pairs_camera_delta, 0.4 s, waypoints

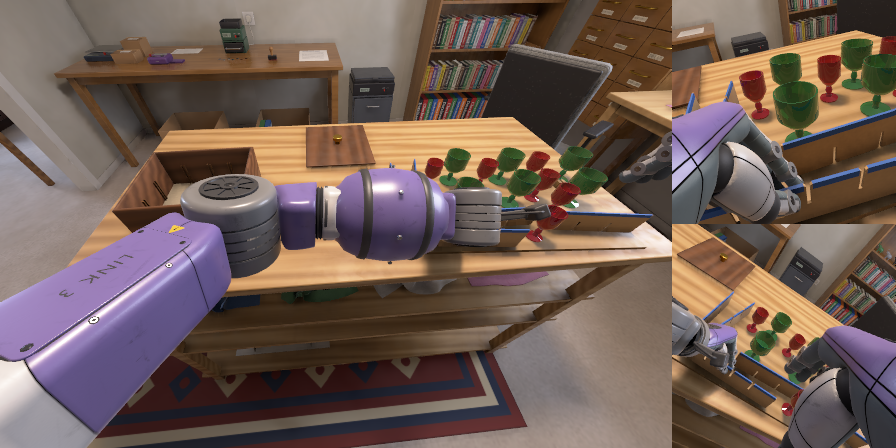R 340 -14 237, 0 67 74, 0 -74 67, 96, tips 15 -12 123, 21 106 124, 4 106 125, -13 107 122. L 268 12 518, 43 55 71, 4 78 -63, 0, tips 15 -38 125, 24 -51 126, 6 -52 126, -10 -37 62. Base. Head 0 48. Camera 457, 0 -67 -74

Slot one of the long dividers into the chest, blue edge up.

L: position x=+0 y=-10 z=-11 thumb thumb_x=+1 thumb_y=-9 thumb_z=-3 index index_x=-1 index_y=+4 index_z=-1 middle middle_x=-1 middle_y=+5 middle_z=-2 ring ring_x=+0 ring_y=+0 ring_z=+0
